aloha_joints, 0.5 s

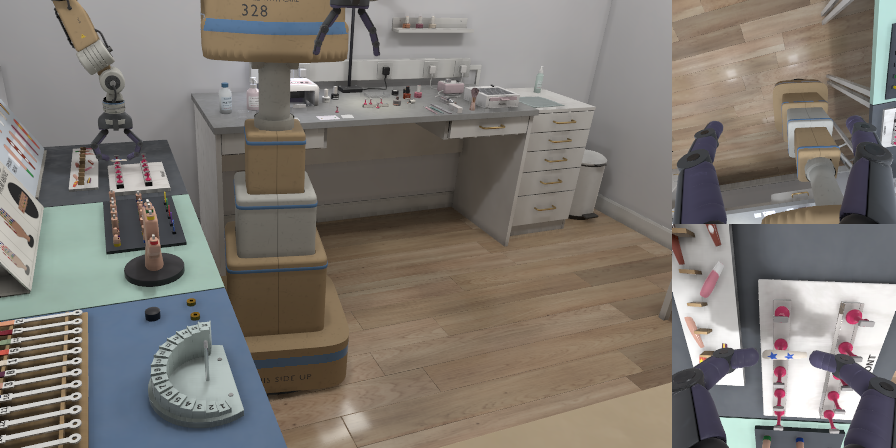R joints 33 86 -104 118 -22 -31 2, 93 -467 811, 0 -3 -100, -17 98 -3, 47, tips 0 -32 130, 0 32 131. L joints 125 12 -104 91 -83 34 -103, 386 136 1187, 0 0 -100, 0 -100 0, 126, tips 0 75 146, 0 -74 147. Torso joints 612. Base. Camera 1802 -174 1412, -88 19 -43, 19 98 5
[2.180, 0.205, -1.820, 1.584, -1.452, 0.589, -1.802, 1.00, 0.000, 0.075, 0.146, 0.000, -0.074, 0.147, 0.572, 1.509, -1.811, 2.051, -0.384, -0.536, 0.037, 0.38, 0.000, -0.032, 0.130, 0.000, 0.032, 0.131, 0.612, 0.000, 0.000, 0.000]

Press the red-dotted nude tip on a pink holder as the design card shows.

[2.180, 0.204, -1.820, 1.583, -1.452, 0.589, -1.802, 1.00, 0.000, 0.075, 0.146, 0.000, -0.074, 0.147, 0.580, 1.538, -1.799, 2.084, -0.408, -0.539, 0.043, 0.38, 0.000, -0.032, 0.130, 0.000, 0.032, 0.131, 0.612, 0.000, 0.000, 0.000]
